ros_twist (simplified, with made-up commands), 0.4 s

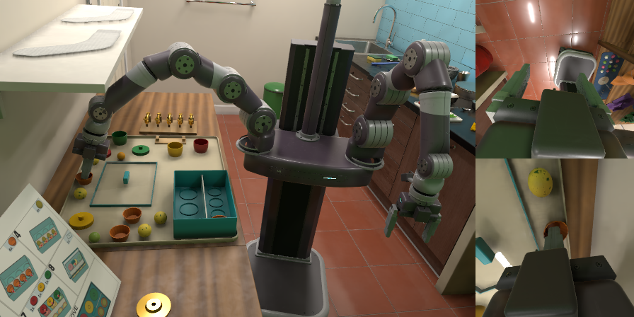R 290 -694 36, 12 -27 -96, 25 -92 29, 0. L 351 271 26, 0 0 -100, 0 -100 0, 94. Base. Camera 1191 -152 681, -86 -7 -50, -13 99 8

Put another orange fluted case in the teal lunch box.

right_twist: {linear: {x: 0.002, y: -0.004, z: -0.010}, angular: {x: 0.00, y: 0.00, z: 0.00}}
right_gripper: {position: 0.004}
left_twist: {linear: {x: 0.000, y: 0.000, z: 0.000}, angular: {x: 0.00, y: 0.00, z: 0.00}}
left_gripper: {position: 0.094}
cmd_vel: {linear: {x: 0.000, y: 0.000}, angular: {z: 0.000}}
